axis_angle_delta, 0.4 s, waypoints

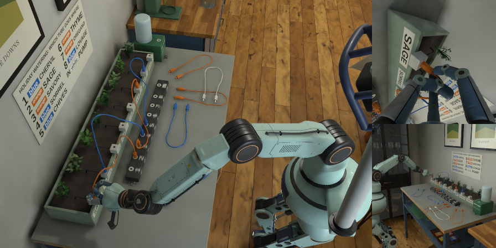R 761 257 966, 88 -20 -44, 43 -9 90, 14, tips 0 27 104, 7 3 141, -9 3 142. Base. Camera 342 780 2072, 11 -63 -77, -98 -17 1

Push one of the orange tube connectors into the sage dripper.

position: -0.1 0.1 -0.1; rotation: 0.27 -0.91 0.31 0.4; gripper: 2.6; thumb: 0.0 -0.1 0.1; index: 0.9 0.6 -0.2; middle: -0.8 0.6 -0.2
base: 0.0 0.0 0.0
